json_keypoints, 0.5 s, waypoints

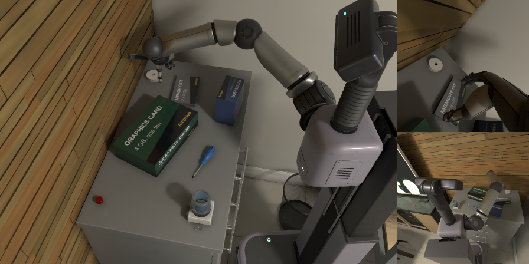R 524 -436 137, 0 2 -100, -37 -93 -2, 71, tips 12 -2 104, 20 81 105, 6 81 105, -8 34 56. Base. Camera 464 620 1048, -4 -64 -76, -100 5 1
{"arm": {"points": [524.9, -438.9, 256.7, 541.0, -393.8, 137.7, 507.8, -478.4, 135.8], "thumb": [12.4, -2.5, 104.4], "index": [20.4, 81.1, 105.1], "middle": [5.6, 80.9, 105.3], "ring": [-8.2, 33.8, 55.5]}, "base": [0.0, 0.0, 0.000]}

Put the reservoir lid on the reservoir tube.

{"arm": {"points": [571.6, -567.2, 191.7, 547.1, -528.8, 71.7, 596.8, -605.1, 71.7], "thumb": [11.9, -2.4, 104.4], "index": [20.4, 81.2, 105.1], "ring": [-8.2, 34.2, 55.3]}, "base": [-0.1, -0.1, 0.000]}
